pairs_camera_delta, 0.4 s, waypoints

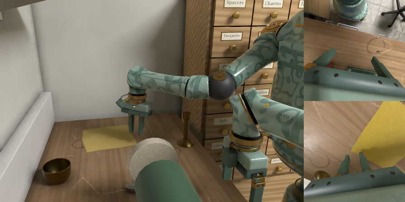R -61 115 976, -5 95 32, -89 -19 41, 29. L 208 214 603, 0 95 33, 21 32 -93, 110. Camera 484, 0 -95 -33

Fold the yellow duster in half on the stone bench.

R: position x=-1 y=+30 z=+1 | L: position x=+0 y=+0 z=+0
